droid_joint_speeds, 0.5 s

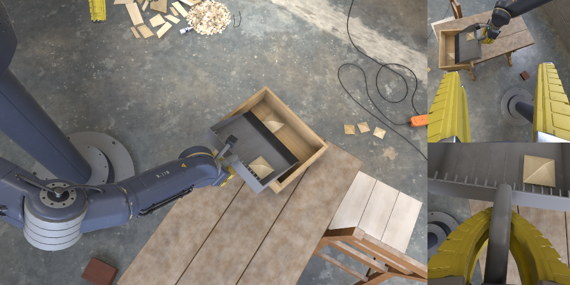R joints 89 13 -125 71 -83 37 -17, 721 -6 848, 21 37 -91, 86 -52 -1, 0. L joints 82 49 -42 143 -127 110 24, 436 148 1259, 48 -48 -73, -57 -81 15, 110. Camera 774 -370 1926, -9 38 -92, 96 29 2

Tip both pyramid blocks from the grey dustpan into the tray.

[0.06, -0.30, -0.05, -0.41, 0.16, 0.61, -0.36, 1.00, 0.00, 0.00, 0.00, 0.00, 0.00, 0.00, 0.00, 0.00]
